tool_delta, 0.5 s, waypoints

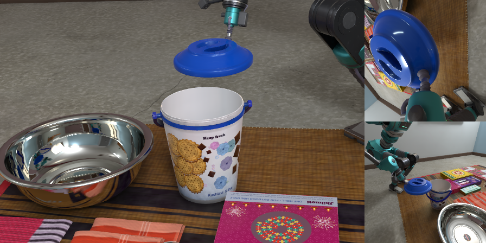R 85 482 1477, -23 89 -40, 22 45 87, 0. Camera 775, -3 43 90, 100 7 0

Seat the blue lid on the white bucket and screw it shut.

R535350575508469437500
